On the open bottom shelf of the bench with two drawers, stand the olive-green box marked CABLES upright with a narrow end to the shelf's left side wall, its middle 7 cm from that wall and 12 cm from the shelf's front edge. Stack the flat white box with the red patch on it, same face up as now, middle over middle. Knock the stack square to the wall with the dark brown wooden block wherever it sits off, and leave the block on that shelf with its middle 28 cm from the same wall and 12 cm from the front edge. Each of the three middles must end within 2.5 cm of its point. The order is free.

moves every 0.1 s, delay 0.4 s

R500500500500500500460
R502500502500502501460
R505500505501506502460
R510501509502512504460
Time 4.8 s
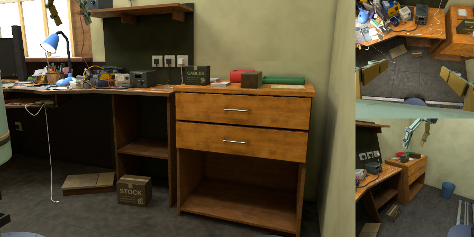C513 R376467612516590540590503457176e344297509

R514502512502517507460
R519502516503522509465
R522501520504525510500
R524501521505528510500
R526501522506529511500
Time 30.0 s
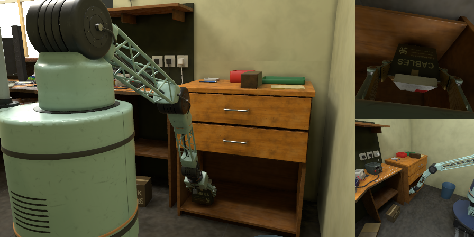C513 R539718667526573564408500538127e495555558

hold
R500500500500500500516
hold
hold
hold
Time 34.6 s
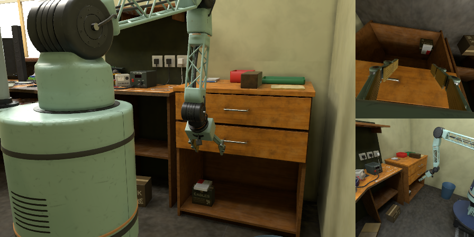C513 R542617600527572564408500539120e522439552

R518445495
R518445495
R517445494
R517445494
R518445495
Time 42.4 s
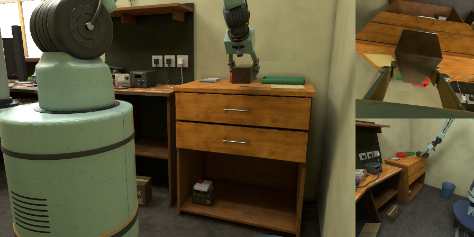C513 R580525599528571565408500540084e513365499

R473526460
R478540473
R483549484
R488556495
R490556500498499502500
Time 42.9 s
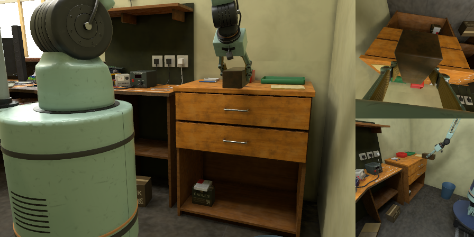C513 R566529576529570565408501540084e511359491

R492556503
R492555502
R492555502
R492555502
R492555502
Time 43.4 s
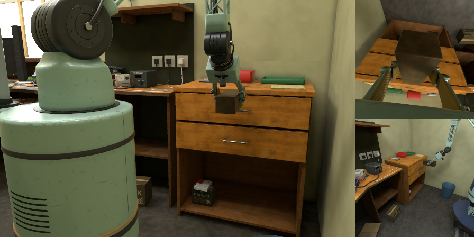C513 R559560571527571565408500539084e528382508

R493554502
R493555502
R492555502
R492554502
R492554502
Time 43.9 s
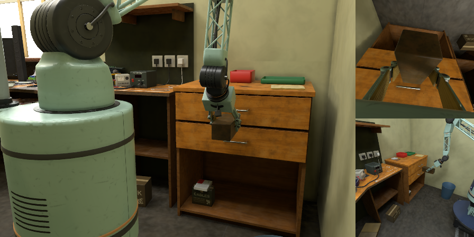C513 R555590573527572565408500539084e539412525

R493554502
R493554502
R492554502
R492554502
R493554502
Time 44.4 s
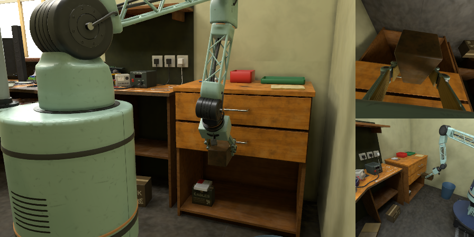C513 R552620575527572565408500538084e545444537

R493554502
R492554502
R492554501
R493554501
R493554502
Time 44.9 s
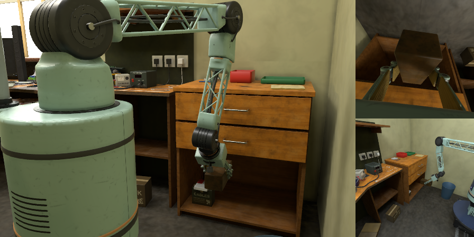C513 R548651576526572565408499538084e545476544

R493553502
R493553503
R494553506
R496552510
R501547520
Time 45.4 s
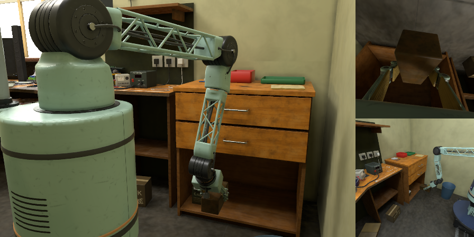C513 R545681578526572565408499538084e541506547

R506541529
R510529536
R513517537
R512506530
R508501521
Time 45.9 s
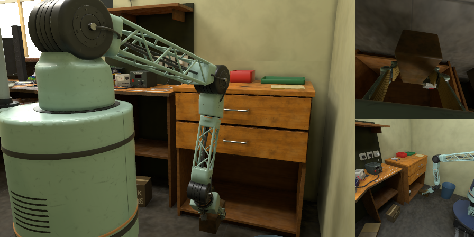C513 R545709587526572565408499538084e533532546

R503497510
hold
R500496500
hold
hold
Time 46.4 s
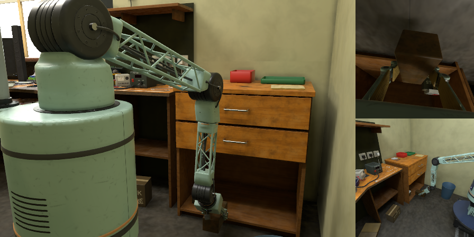C513 R550716600526572564408499539084e529536548

hold
R502499506
R506500515
R510501527
R513502535
R515503543
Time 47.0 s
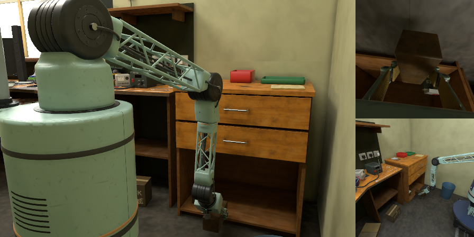C513 R550715601526572564408499539084e528536548

R516502546
R516501545501501498500
R514501541
R505501532
R496499524
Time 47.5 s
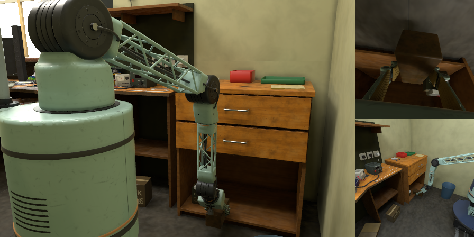C513 R556718618526573564408499538084e524541549

R488498515502500499500
R485498509
R486497505
R487497505
R487497505
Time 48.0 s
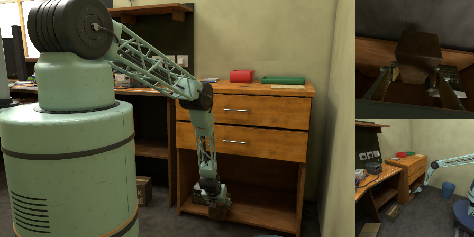C513 R561720635527573563408500539084e519546550

R487498505
R488498505
R488498505
R488498504
R490498503
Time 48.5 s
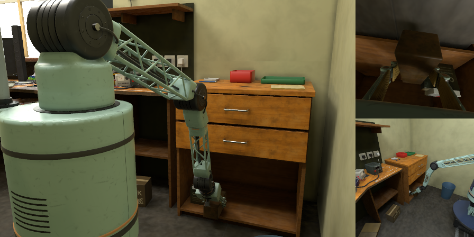C513 R553720639527572564408500539084e512547554

R494498502
hold
hold
hold
R508497498
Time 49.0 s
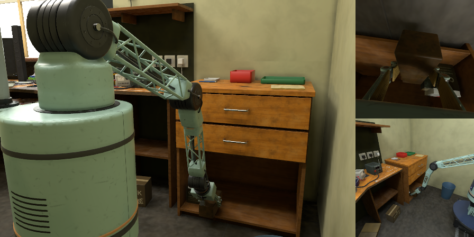C513 R548720641528572564408500539084e508547556

R518496496500499500500
R531495497
R541494500501499501500
R546496508
R545496516
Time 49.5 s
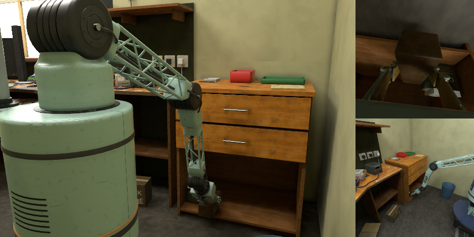C513 R549720641527572564408501539084e510547555

R537497519
R526498516
R516501511
R508505506
R503507503
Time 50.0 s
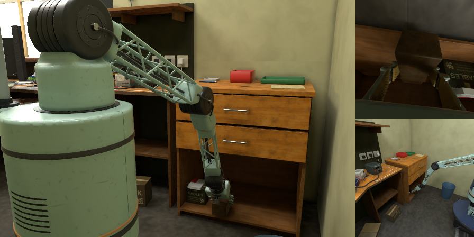C513 R571719645525573564407499537084e521553545

R501508501
hold
hold
hold
hold
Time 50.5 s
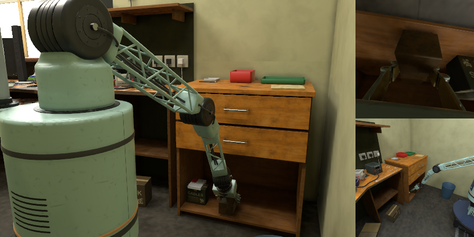C513 R577722649526572564407499538084e519563541

hold
hold
R500499500
R500500500
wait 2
R500498499
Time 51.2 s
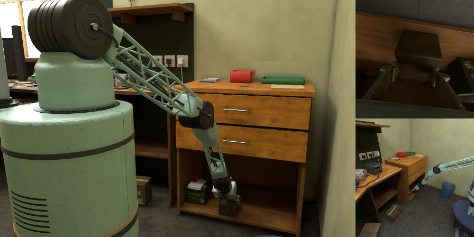C513 R577723649526572565407499538084e519564541

hold
R500498500500500500500
hold
R500500501500500500530
hold
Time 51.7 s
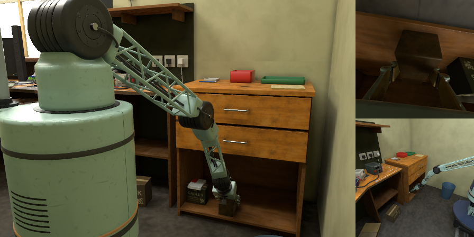C513 R577723649526572564407500538084e519564541

hold
hold
R500501499
hold
hold
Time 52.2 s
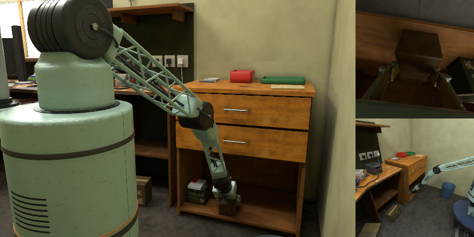C513 R577723650526572564407500538103e519564541

R498497496
R495492491
R492482484
R488474477
R486467471
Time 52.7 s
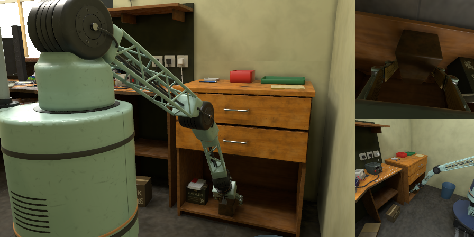C513 R577723649526572564407500538115e519563541

R484465467499500501500
R483463466
R483463466
R484463466
R484464466
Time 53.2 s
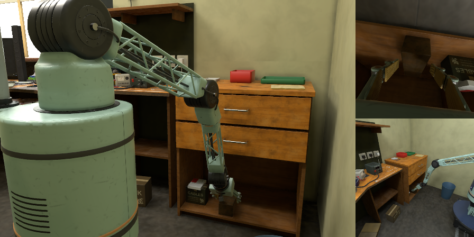C513 R571709636528571565408500539115e526537549

R485466468
R487469471
R490476478
R493484485
R496493492
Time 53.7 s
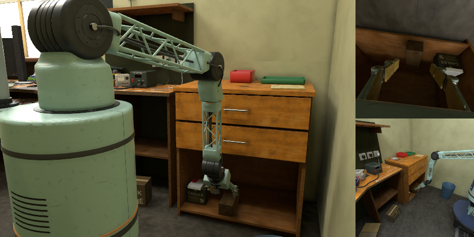C513 R562691619528571565408500539115e531516553

R498496497
hold
hold
hold
hold
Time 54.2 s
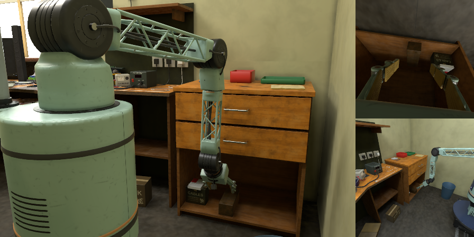C513 R558681610527571565408500539115e533503553

hold
hold
hold
hold
hold
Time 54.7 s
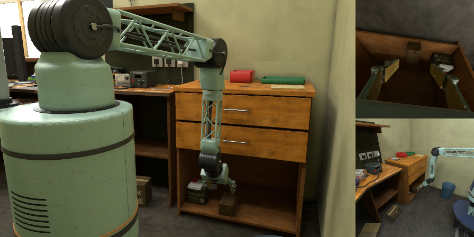C513 R558681610527572565408500538115e533503553

hold
hold
hold
hold
hold
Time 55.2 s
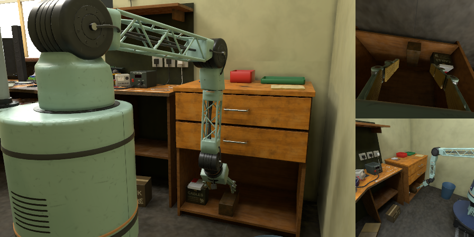C513 R558681610527572565408500538115e533503553

done
